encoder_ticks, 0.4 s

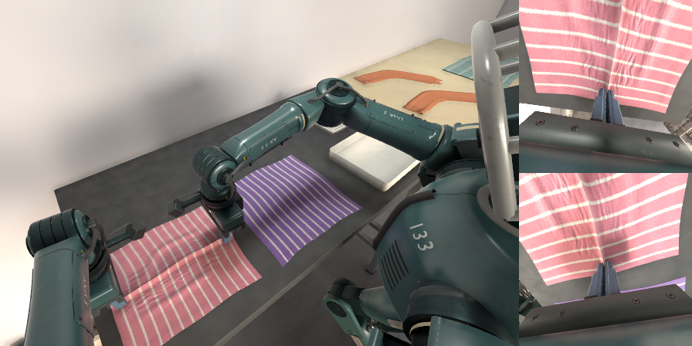R joints 104 -4 -101 71 -73 84 7, 453 93 16, 0 0 -100, 92 -40 0, 3. L joints 111 46 -116 78 -73 84 -86, 539 316 15, -1 -1 -100, -92 39 1, 3. Torso joints 244. Base. Camera 195 358 540, 39 -63 -68, -85 -53 0
3232,2000,904,2860,1218,3005,2125,3,3309,2569,733,2930,1219,3000,1073,3,244,0,0,2048

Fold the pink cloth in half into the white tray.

3248,2000,917,2853,1230,3023,2121,6,3336,2563,723,2924,1236,3015,1068,5,245,0,0,2048
